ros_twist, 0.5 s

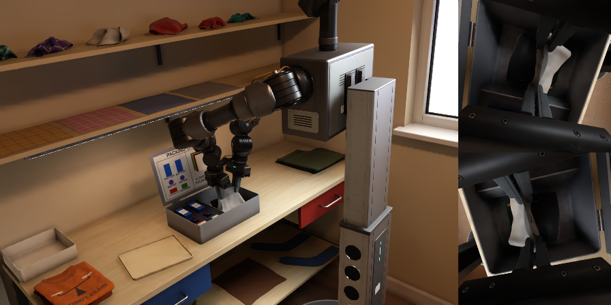R 466 61 884, 9 21 -97, 99 -12 6, 7. L 477 145 884, 3 -20 -98, -99 12 -6, 3. Base. Camera -684 1385 1746, 62 -70 -36, -77 -64 -7

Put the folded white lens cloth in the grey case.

right_twist: {linear: {x: 0.058, y: -0.007, z: -0.070}, angular: {x: -0.01, y: -0.13, z: 0.00}}
right_gripper: {position: 0.005}
left_twist: {linear: {x: 0.056, y: -0.008, z: -0.070}, angular: {x: -0.01, y: -0.13, z: 0.00}}
left_gripper: {position: 0.006}
cmd_vel: {linear: {x: 0.000, y: 0.000}, angular: {z: 0.000}}
